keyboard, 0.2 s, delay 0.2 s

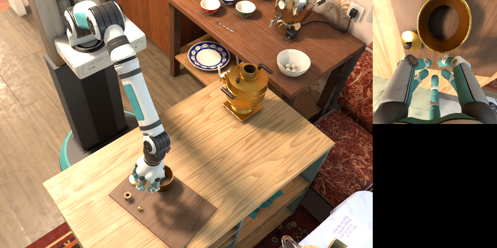R -122 1268 683, -19 98 -8, 4 -8 -100, 30, tips 0 -23 146, 22 -7 147, 13 18 147, -13 19 147, -22 -7 147. Base. Camera 1373, 2 80 60, 100 -2 0

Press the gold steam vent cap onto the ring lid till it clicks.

> a8 f14 s19 i1 q1 l4 x1
